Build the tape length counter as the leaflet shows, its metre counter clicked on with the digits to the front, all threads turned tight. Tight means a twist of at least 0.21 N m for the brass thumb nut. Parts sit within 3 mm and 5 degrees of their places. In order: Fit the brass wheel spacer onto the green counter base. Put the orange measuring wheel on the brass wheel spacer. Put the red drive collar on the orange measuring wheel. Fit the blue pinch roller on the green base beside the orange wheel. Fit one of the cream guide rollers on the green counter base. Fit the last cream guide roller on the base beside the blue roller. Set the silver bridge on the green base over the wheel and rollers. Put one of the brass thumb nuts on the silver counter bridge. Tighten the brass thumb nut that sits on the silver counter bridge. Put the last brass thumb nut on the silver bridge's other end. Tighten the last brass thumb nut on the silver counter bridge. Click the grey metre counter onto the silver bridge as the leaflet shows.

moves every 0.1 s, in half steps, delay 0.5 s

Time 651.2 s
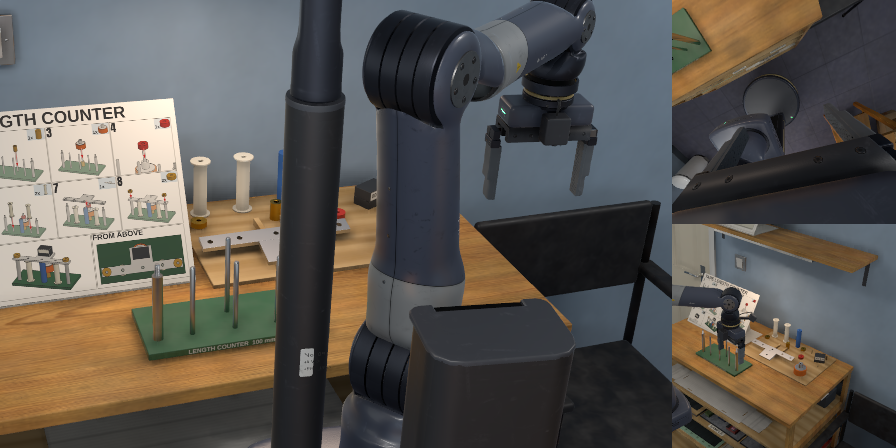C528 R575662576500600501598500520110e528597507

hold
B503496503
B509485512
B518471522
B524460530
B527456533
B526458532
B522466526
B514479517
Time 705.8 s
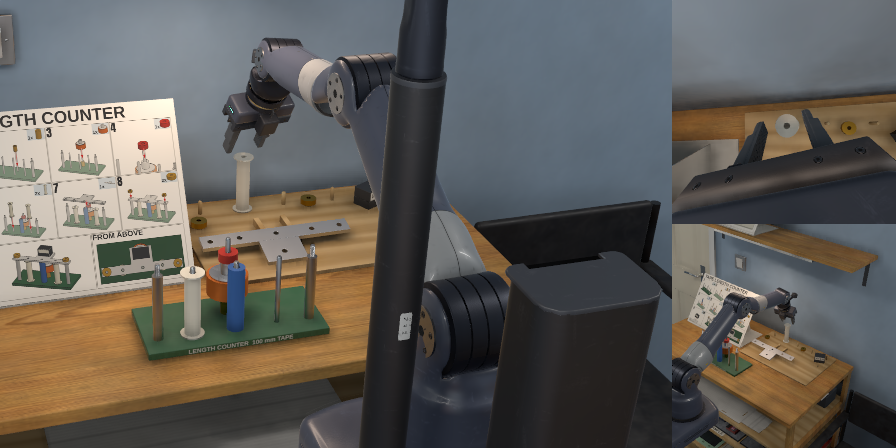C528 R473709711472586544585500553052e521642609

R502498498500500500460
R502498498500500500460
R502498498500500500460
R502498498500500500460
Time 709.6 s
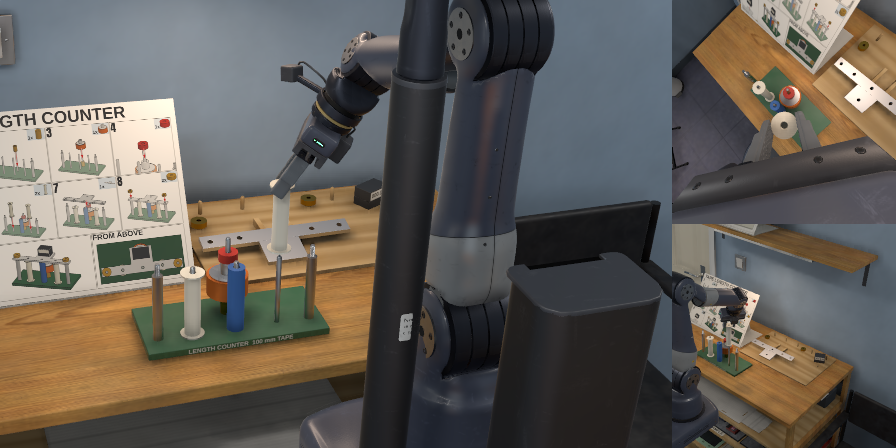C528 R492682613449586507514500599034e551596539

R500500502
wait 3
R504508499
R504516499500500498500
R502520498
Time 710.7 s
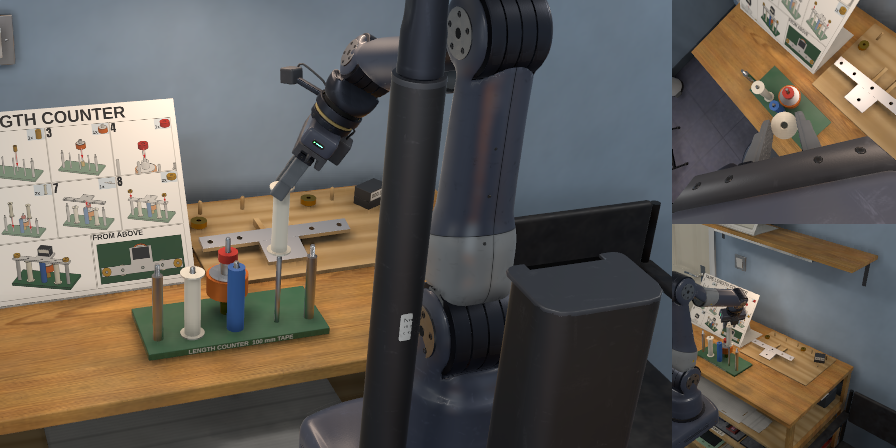C528 R492683614449586507514500599034e551596539

R500574498
R502584498
R502580498
R502564500
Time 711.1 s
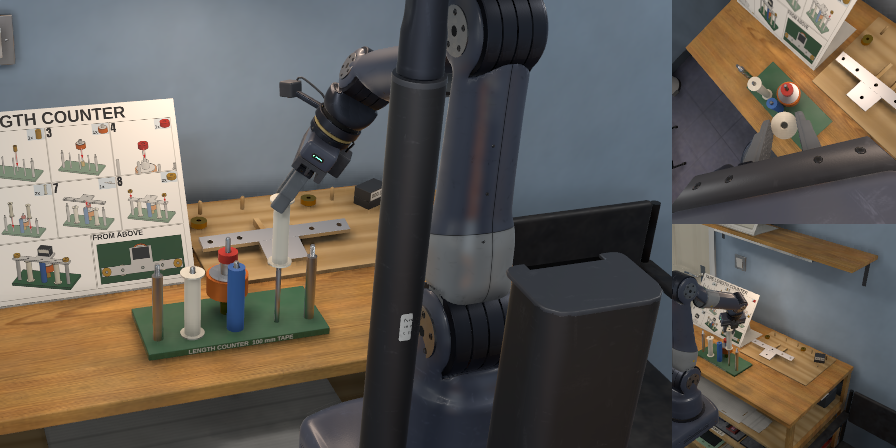C528 R492689614450586507514500599034e550596541

R502544498
R502526498
R502514498
hold
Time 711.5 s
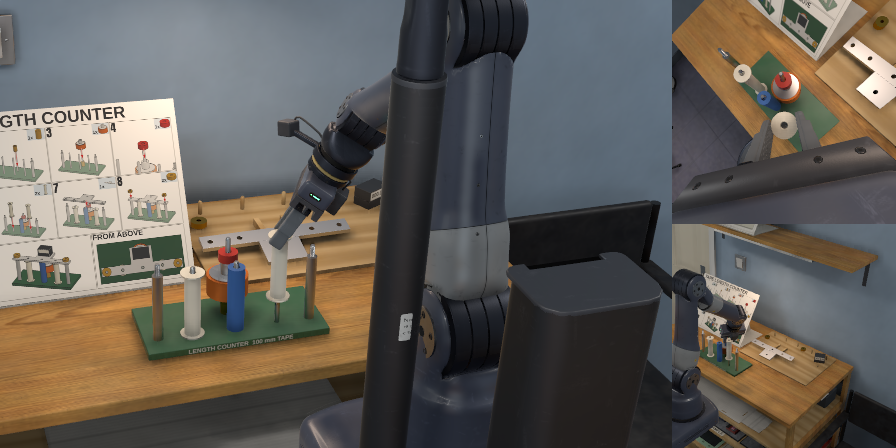C528 R492705614450586507514500599034e546598550

hold
R502502500500500500512
hold
hold
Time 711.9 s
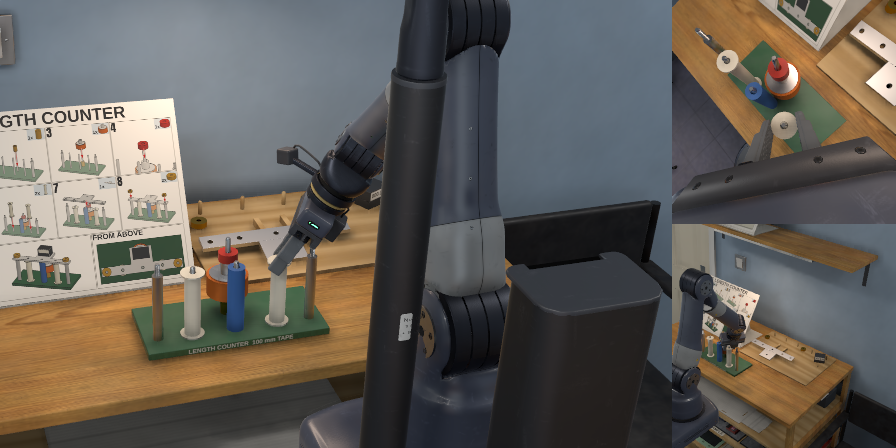C528 R492714614450586507514500599034e543599558

hold
R500492498
R500466500500502498500
R500444508498510498540
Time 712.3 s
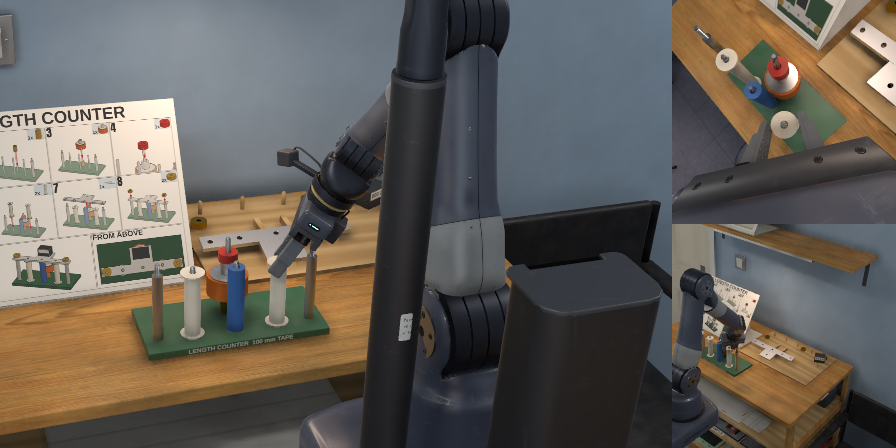C528 R492714614449586507514500599044e542600559

R503458544497528493540
R503486582494544489538
R500514604493550486500
R502530607495550487500
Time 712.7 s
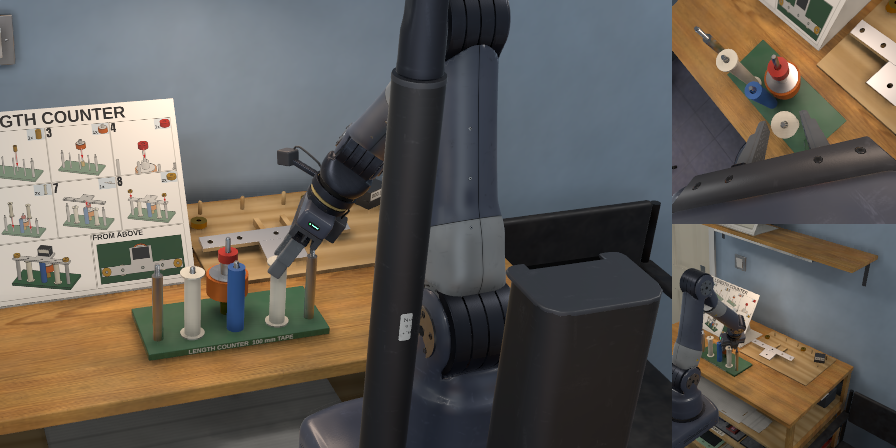C528 R492713614450586507514500599046e543600559

R502536605494550489500
R502538605492550488500
R504540605492550488500
R502540603492550490500
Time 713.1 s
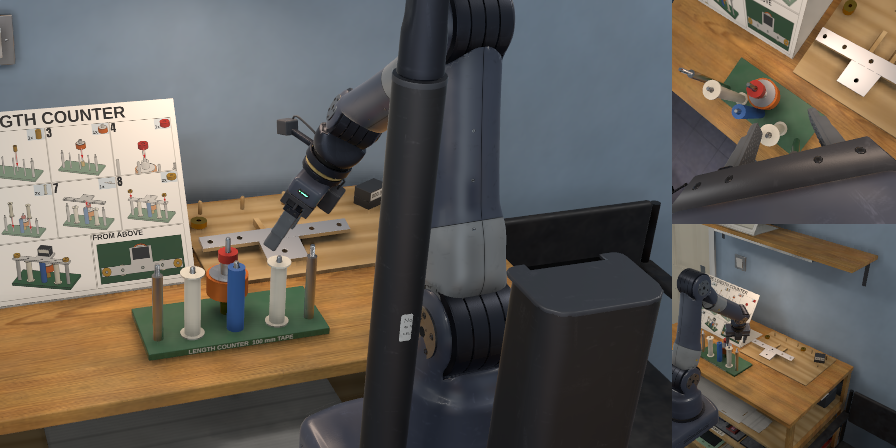C528 R492706626458589515537501593073e543599556

R504548597490550492500
R504558585490548492500
R503566560493540492500
R503562531495528495500
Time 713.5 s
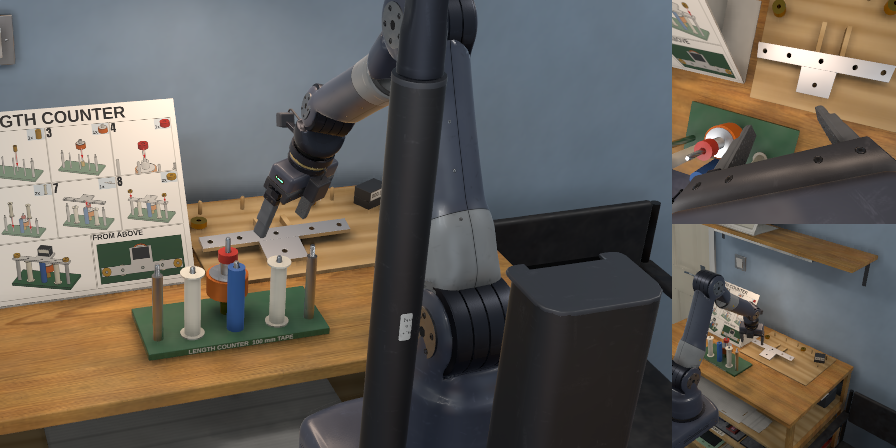C528 R492714649474594523568501573088e536605573

R502538511498516500500
R502512502500506500500
hold
hold
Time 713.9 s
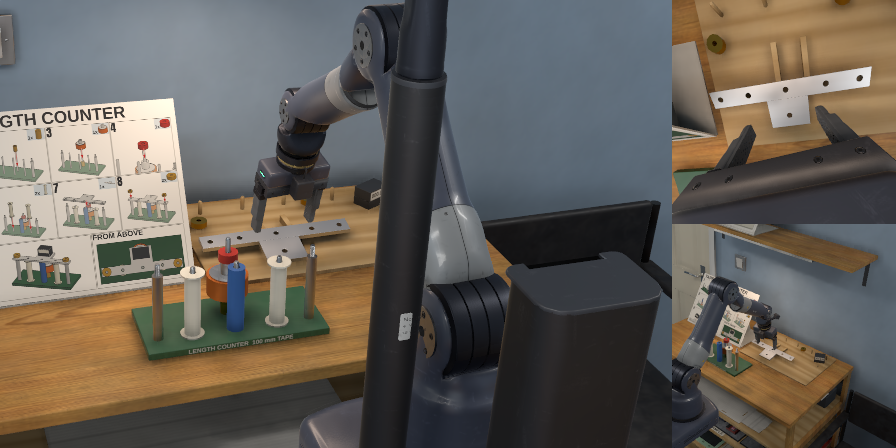C528 R493726669488597522589501545088e528618591

hold
hold
R503498497
hold
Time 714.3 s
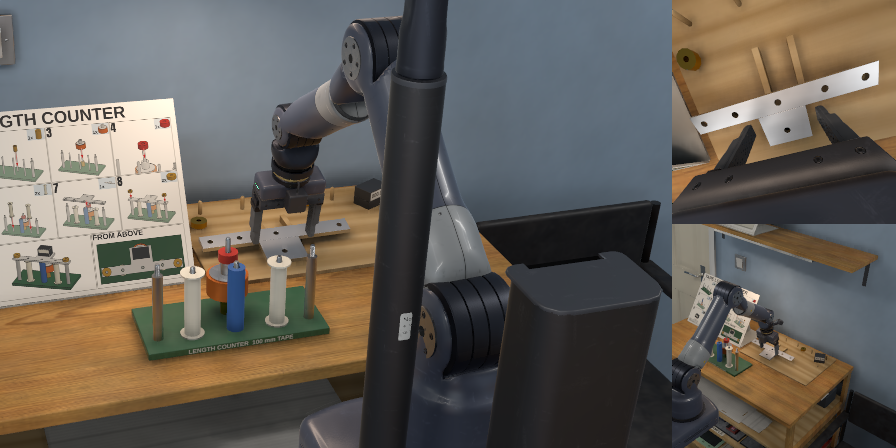C528 R493732672492597521593500536088e525625597

R503498497
hold
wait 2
R500514498
R500530500500500502460
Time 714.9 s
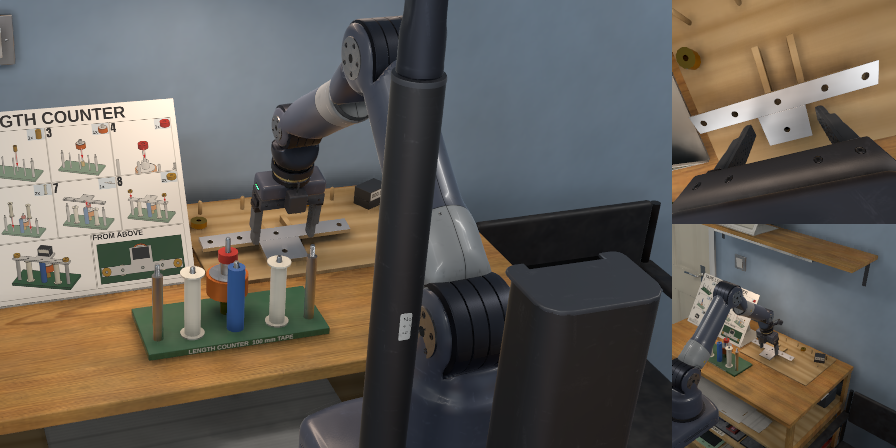C528 R493733671492597521593500536088e525625597

R500524500500500502460
R500506500502500500460
R501498496500500500460
R501498496500500500490
R502498498500500500490
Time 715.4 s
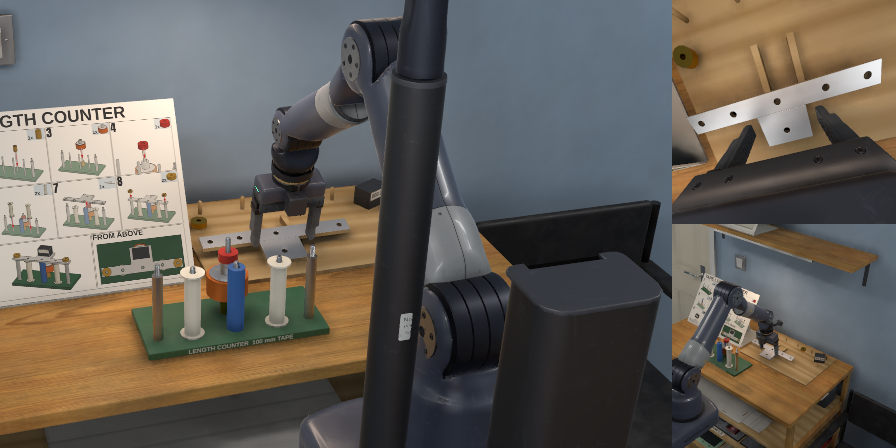C528 R493735671492597521593500536088e525625597

R502498498500500500490
hold
hold
hold
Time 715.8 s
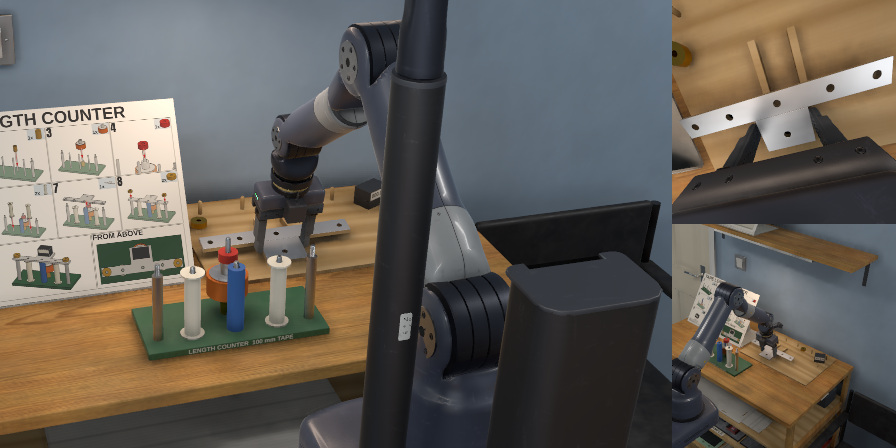C528 R493737671491597521593500536071e524627599

hold
R500466498500488500500
R500434498500474498500
R500406498498458498500
R499400496497444497500
R496410489497438497500
R494426480498436498500
R492444472499438496500
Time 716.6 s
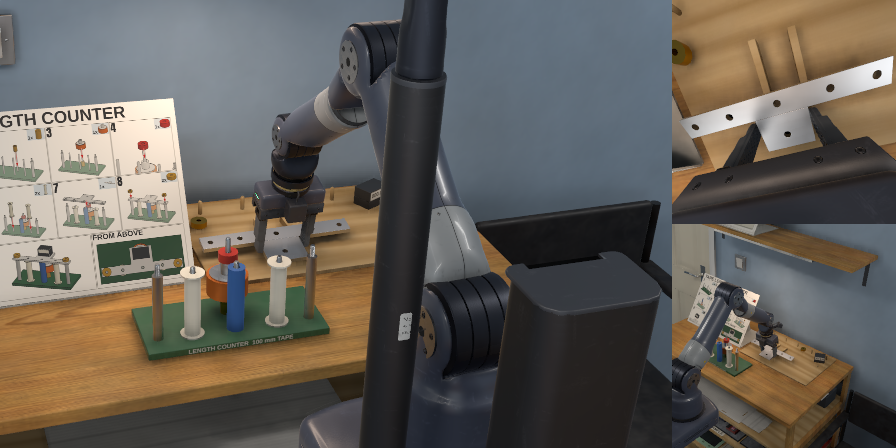C528 R493735671491598520592500539071e525626598

R490456463499438496500
R489466457499438496500
R487474454499438496500
R486482452499438496500
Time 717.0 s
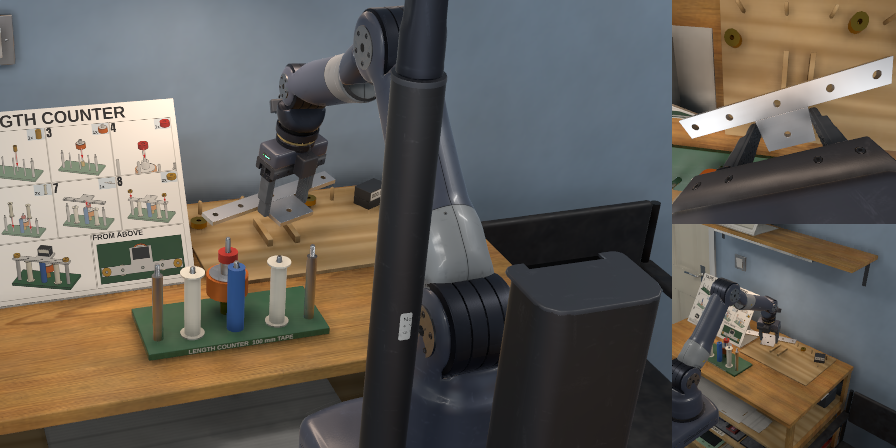C528 R492715670486598514570499571071e529619592

R486488450501436496500
R487490448501438496500
R487488446501438496500
R487488448501438496500
